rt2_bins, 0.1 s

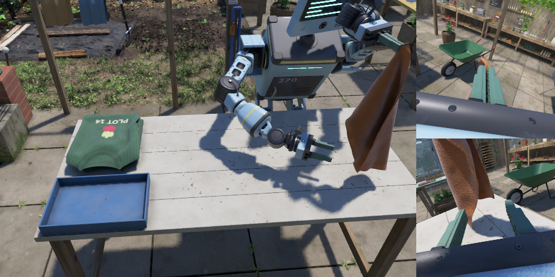R 705 -38 937, 43 90 -4, 90 -43 1, 62. L 687 88 1359, 89 43 -14, 44 -90 1, 3. Base. Camera 1657 -567 1798, -78 5 -63, 7 100 0

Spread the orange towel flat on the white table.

0 132 132 125 128 128 131 112 128 128 128 128 128 128 254 128 128 128
